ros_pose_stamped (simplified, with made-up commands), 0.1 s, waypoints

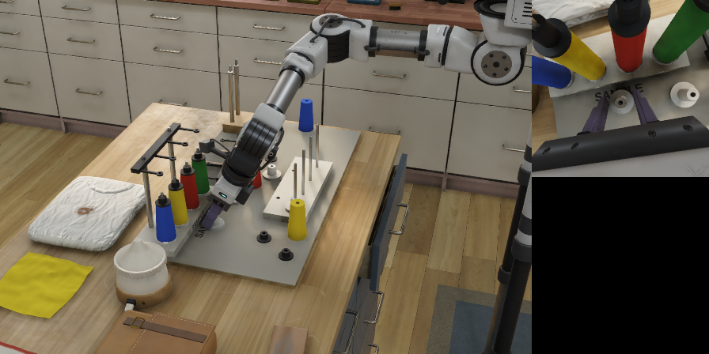R 756 372 36, 46 0 -89, 2 -100 1, 44. Base. Camera 234 1516 897, 28 -80 -52, -95 -33 -1
pose: {position: {x: 0.7556, y: 0.3716, z: 0.0358}, orientation: {x: 0.972, y: 0.008, z: 0.234, w: 0.001}}
gripper: {position: 0.0438}
base: {forward: 0.0000, left: 0.0000, turn_left: 0.000}

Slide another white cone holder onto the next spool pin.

pose: {position: {x: 0.7552, y: 0.3716, z: 0.0337}, orientation: {x: 0.972, y: 0.008, z: 0.233, w: 0.001}}
gripper: {position: 0.0158}
base: {forward: 0.0003, left: 0.0002, turn_left: 0.001}
